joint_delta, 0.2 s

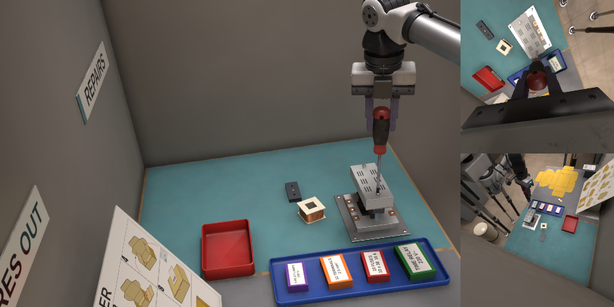R joints -68 115 60 123 -128 -98 -137, 564 -26 275, 0 -1 -100, -95 30 0, 31. Torso joints 626. Base. Camera 846 821 785, 2 -85 -53, -99 6 -13

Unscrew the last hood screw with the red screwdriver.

R538443471498530440694491 B500500500
